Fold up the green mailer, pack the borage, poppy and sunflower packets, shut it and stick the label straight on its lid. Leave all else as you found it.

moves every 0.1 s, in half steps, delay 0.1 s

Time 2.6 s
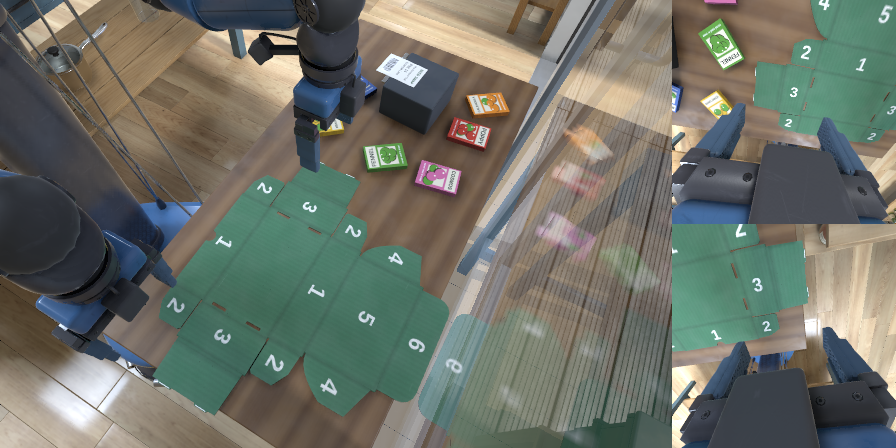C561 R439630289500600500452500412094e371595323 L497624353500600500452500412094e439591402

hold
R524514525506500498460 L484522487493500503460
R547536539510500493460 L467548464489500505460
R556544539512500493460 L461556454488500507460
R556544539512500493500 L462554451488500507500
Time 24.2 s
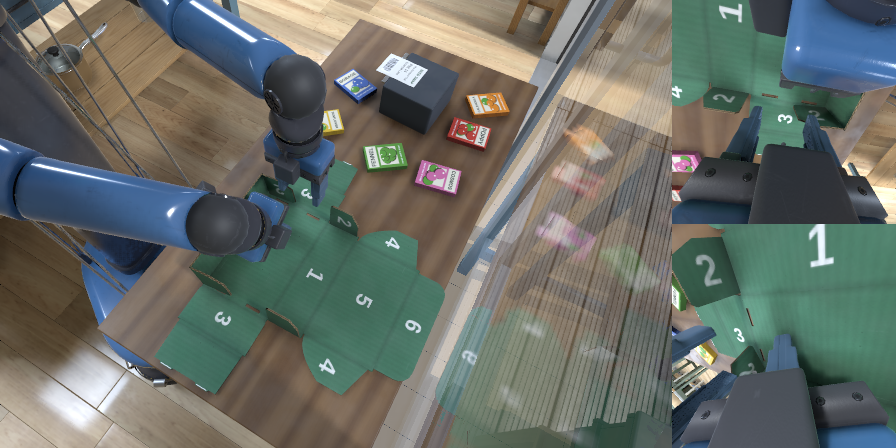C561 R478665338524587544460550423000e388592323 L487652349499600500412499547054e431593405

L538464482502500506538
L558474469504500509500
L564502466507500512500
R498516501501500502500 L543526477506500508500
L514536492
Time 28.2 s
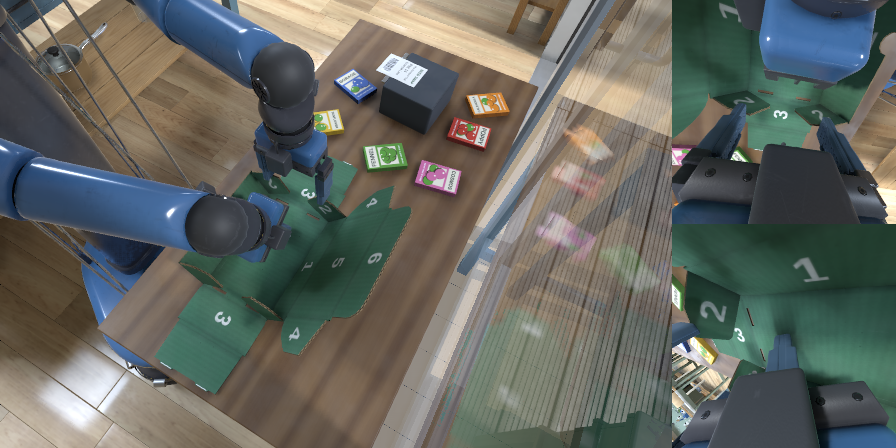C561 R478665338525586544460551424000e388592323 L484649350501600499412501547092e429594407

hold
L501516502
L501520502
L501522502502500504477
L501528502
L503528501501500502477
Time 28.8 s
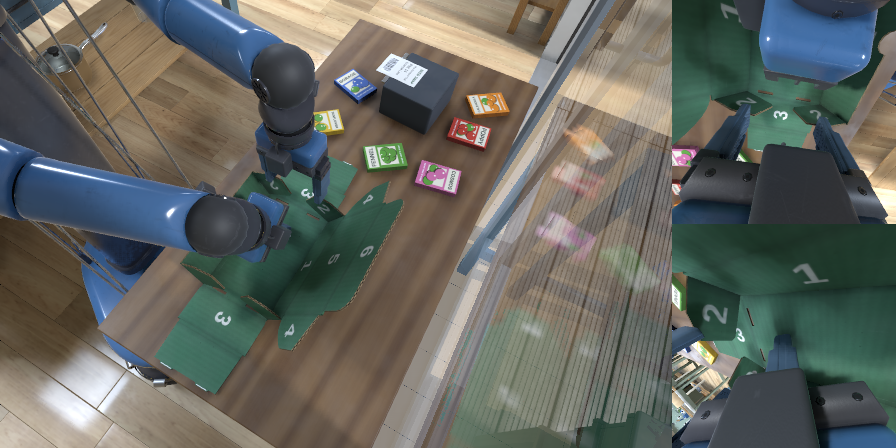C561 R478665338525586544460551424000e388592323 L484650350501600499412501547075e429594407

L501530502
L501528502501500502488
L501530502
L501526502501500502492
L500528504
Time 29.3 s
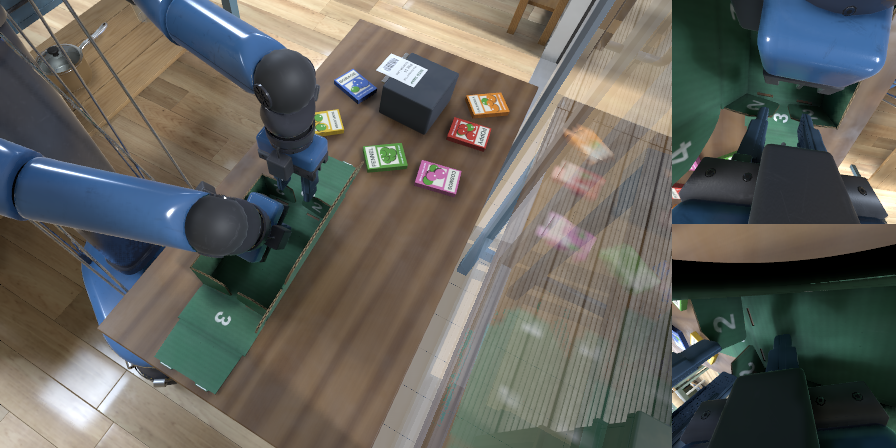C561 R478664338525586544460551424000e388592323 L485651350501600499412501547039e429594407

hold
hold
R483476470489500509500
R465434439478500514500
R463414422473500514500
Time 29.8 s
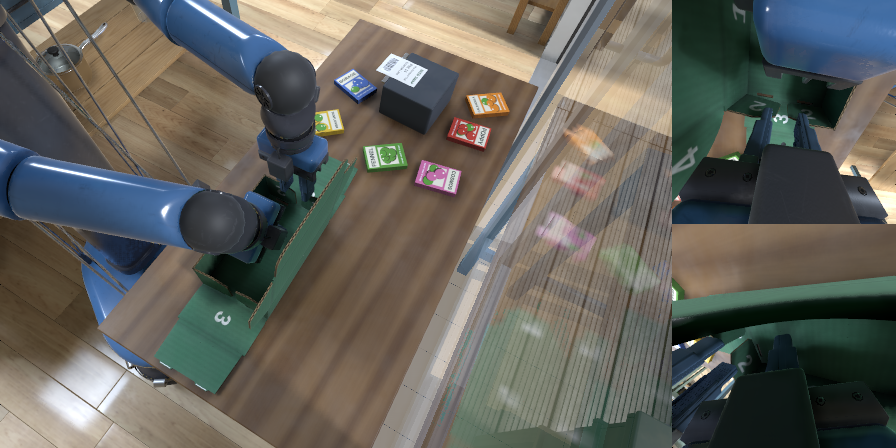C561 R475660334521589540458545421000e387593323 L485652350501600498412502547030e429594408

R458420416474500515500 L499522503503500501497
R449448402474500515500 L497524503
R444478389476500515500 L496526506
R442500385478500514500
R442514384479498511500
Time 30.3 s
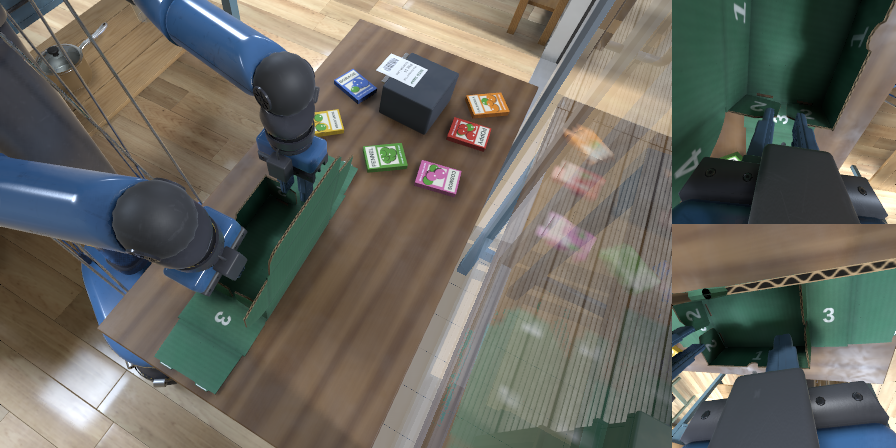C561 R462646308510598518454521414000e381594321 L485653350501600499412502547026e428594408

R441528388481496510500
R443540392482494510500
R445548393484492509500
R449552400486492508500
R465548434490496507500
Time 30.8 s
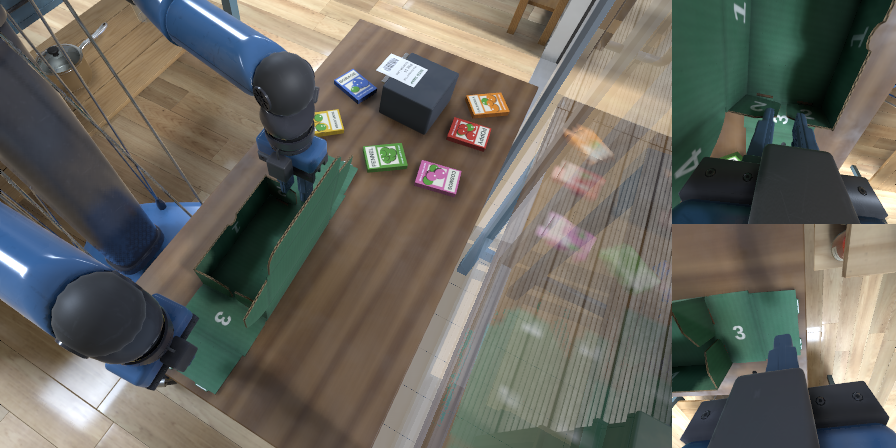C561 R446655278502600503458504409000e377594318 L484653350501600499412502547026e428594408

R485544470
R495542489
R501538497
R502522499
hold
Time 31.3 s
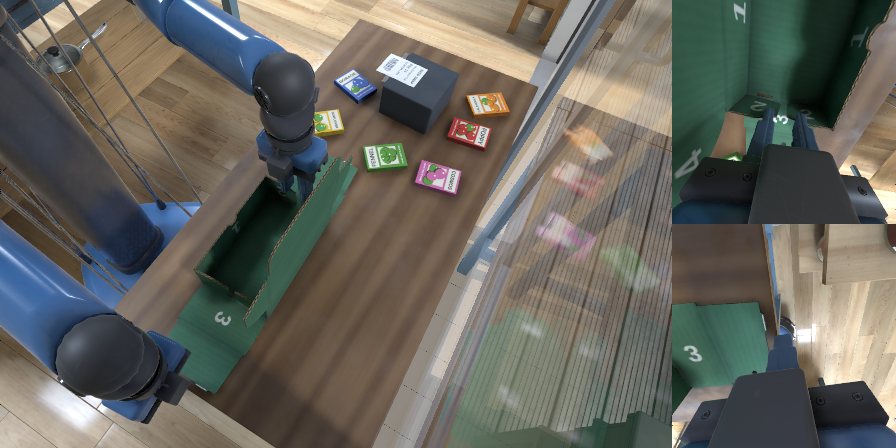C561 R443666272500600500459500409000e378594317 L484653350501600499412502547026e428594408

hold
R507504510
R510502519
R510502518
R506502508499500498500
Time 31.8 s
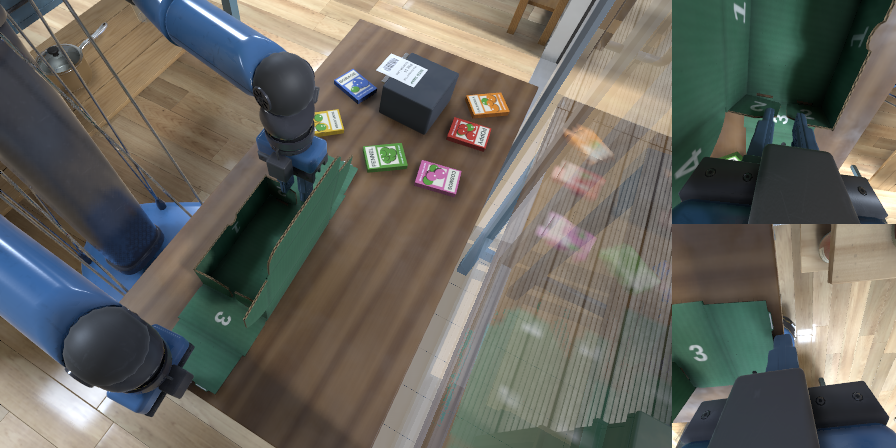C561 R444666274500600499459499409000e378594317 L484653350501600499412502547026e428594408

R503498503500500485500
R503492503500502474500
R502486504506514478500
R502484506514524487500
R504486505524516490500
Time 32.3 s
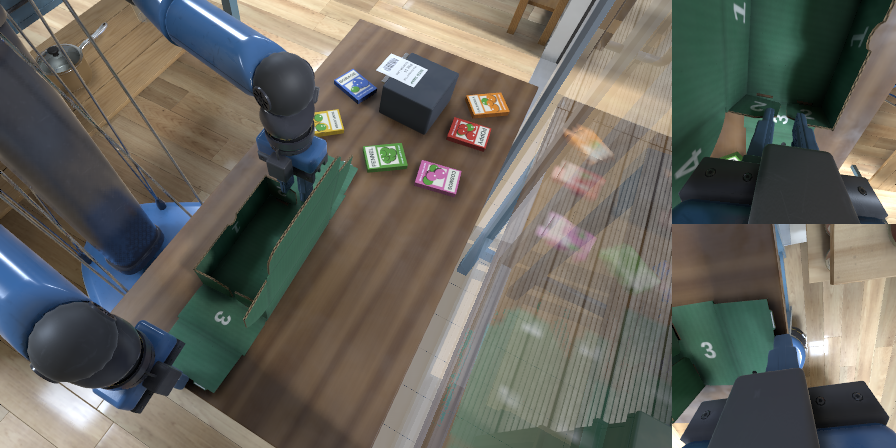C561 R444664275514599500455506411000e372595321 L484653350501600499412502547026e428594408

R504488505530504485500
R504486505533498481500
R507486506534494483500
R508486508534494483500
R508486509533496481500
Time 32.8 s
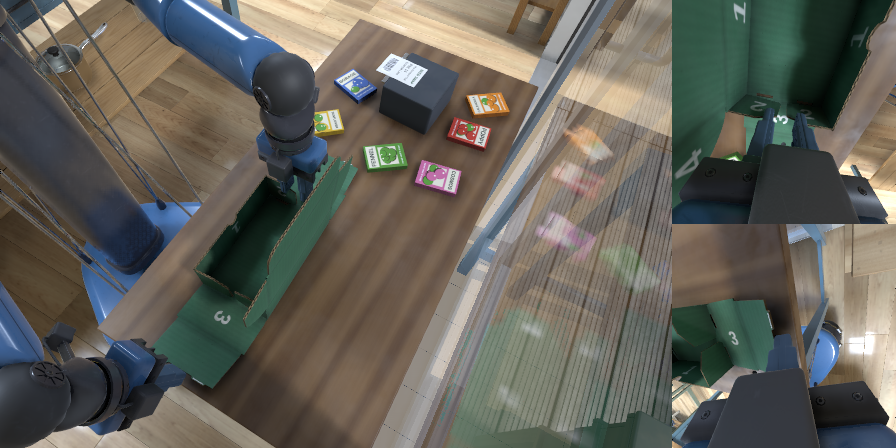C561 R444660276529591529455540420000e373595317 L484653350501600499412502547026e428594408

R509486511535494485500
R510486513533492490540
R511484515522492495540
R510484513510492498540
R508490509504494500540
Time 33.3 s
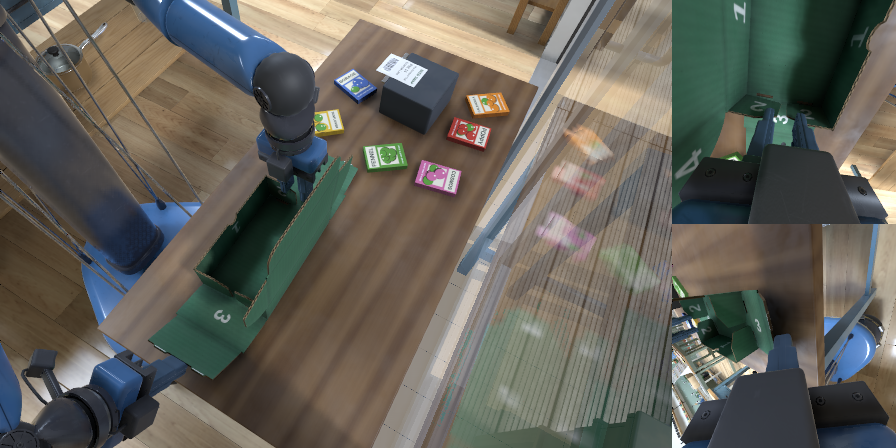C561 R446655279535577554465564431000e377593310 L485653350501600499412502547026e428594408

R506498504502496499540
R503502501500498500540
R502502499500500500530
hold
hold
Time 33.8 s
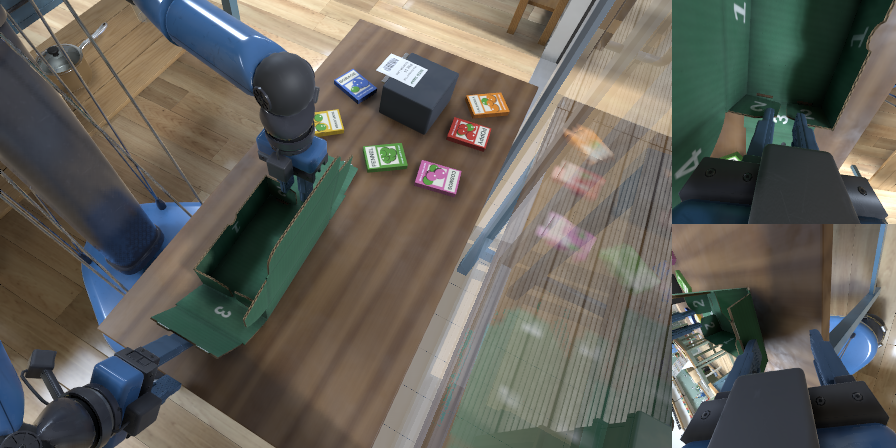C561 R446654280534576555467565432064e378593309 L485653350501600499412502547026e428594408

hold
R517490523495500504500
R530480546492500506500
R536482559498500501500
R535486561506500498500
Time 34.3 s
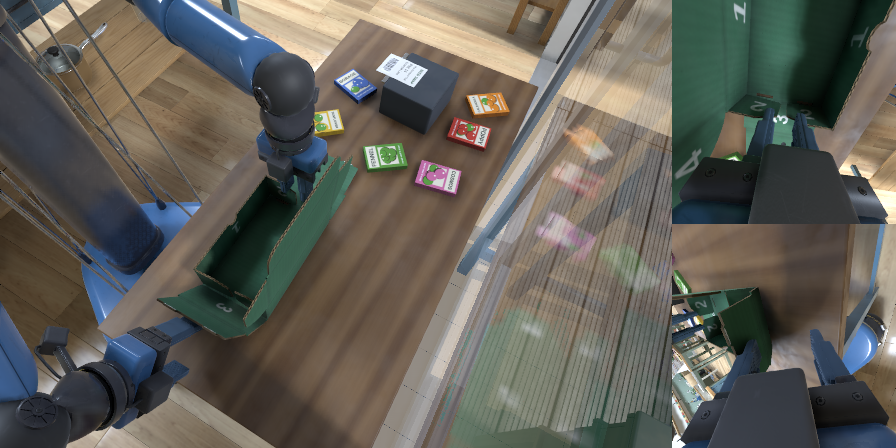C561 R450651287533578553465562429065e377594312 L485653350501600499412502547026e428594408

R533490558513500499500
R530494555518500501497
R529500548510500502500
R527504543496500506489
R521508534478500514500
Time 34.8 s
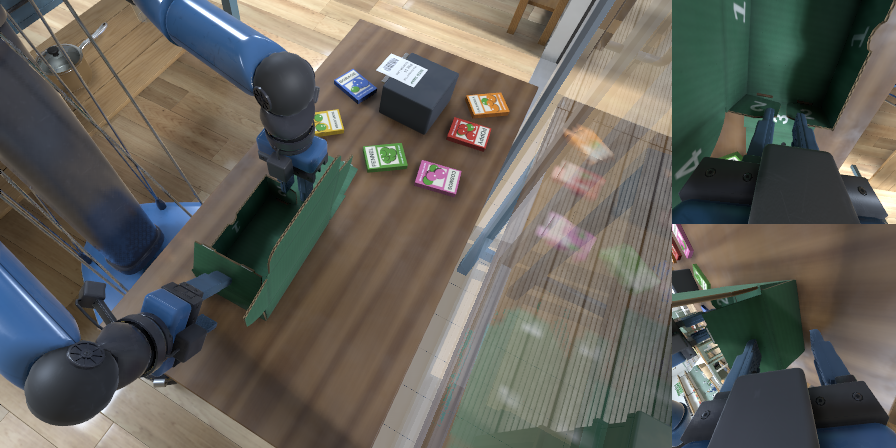C561 R458650302532574559465567435064e377594315 L485653350501600499412502547026e428594408

R517514525463500520488
R512520517449500528500
R509524511441500534500
R508524508436500534497
R508522503439500526500
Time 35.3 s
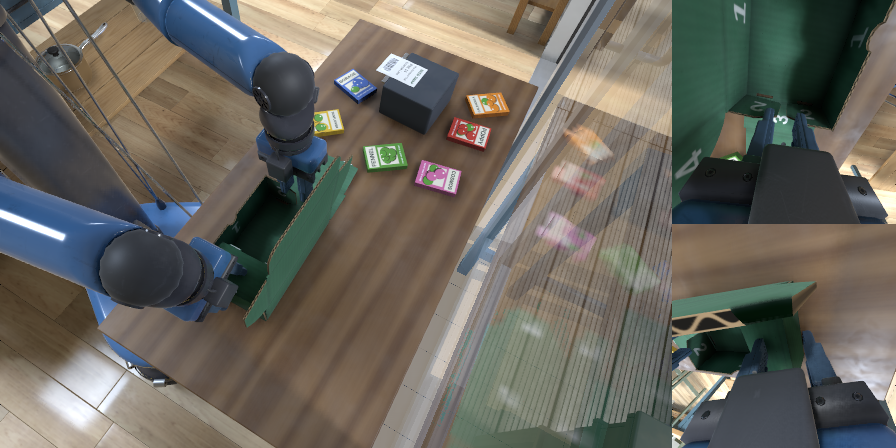C561 R461653307512597522454525415044e378594320 L484653350501600499412502547026e428594408

R515526496447504488500
R527526486453502446500
R525520483457500429500
R525512483460500428500
R525508483463500433484
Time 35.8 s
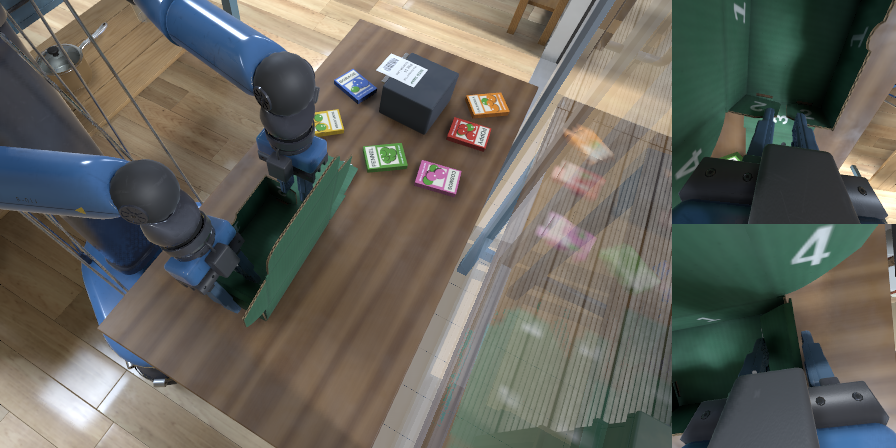C561 R466659306542588476452499412044e366596326 L484653350501600499412502547026e428594408

R515502485477498456500
R503498488492498482474
R496496486
R497496488498500501460
R498498490498500501466
